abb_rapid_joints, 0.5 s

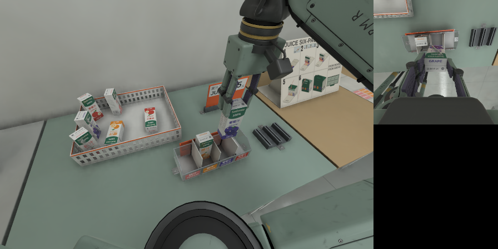R joints 68 110 -48 115 -50 115 -147, 536 -23 1086, 1 1 -100, 52 -85 0, 47. Torso joints 595. Base. Head 15 48. Camera 232 20 1323, 65 17 -74, 26 -97 0
MoveAbsJ [68.0,109.8,-47.6,115.4,-50.4,114.9,-147.2], vmax, fine, tool0;
g_MoveTo 46.6;
Set_torso [594.7];
Set_base [0.0,0.0,0.0];
Set_head [14.9,47.9];

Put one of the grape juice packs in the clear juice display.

MoveAbsJ [70.0,108.0,-47.8,117.5,-51.1,115.3,-152.5], vmax, fine, tool0;
g_MoveTo 43.1;
Set_torso [596.0];
Set_base [0.0,-0.2,0.0];
Set_head [14.9,47.8];
